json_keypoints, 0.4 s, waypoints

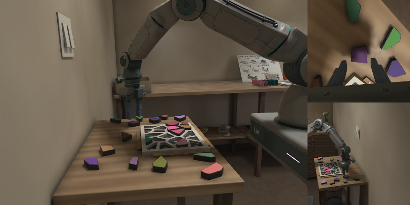R 585 -293 48, 0 1 -100, -63 -78 0, 49. Base. Camera 494 641 288, 1 -98 -20, -100 0 -3
{"arm": {"points": [585.1, -294.5, 168.3, 606.4, -266.5, 48.5, 563.0, -320.4, 48.2]}, "base": [0.0, 0.0, 0.000]}

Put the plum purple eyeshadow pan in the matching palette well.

{"arm": {"points": [585.2, -294.3, 141.8, 606.6, -266.4, 22.0, 563.3, -320.3, 21.6]}, "base": [-0.1, 0.0, 0.000]}
